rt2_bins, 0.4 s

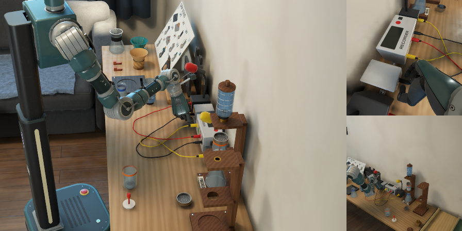R 594 -154 791, 55 14 -82, -33 -87 -37, 15, tips 17 26 106, 17 67 108, 6 44 70, -10 41 61, -21 39 56. Base. Camera -358 -1776 2175, 38 71 -59, 90 -44 4

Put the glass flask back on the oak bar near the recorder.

0 118 138 147 128 128 128 220 128 128 128 128 128 128 128 128 129 128 128 130 128 128 130 128 128 128
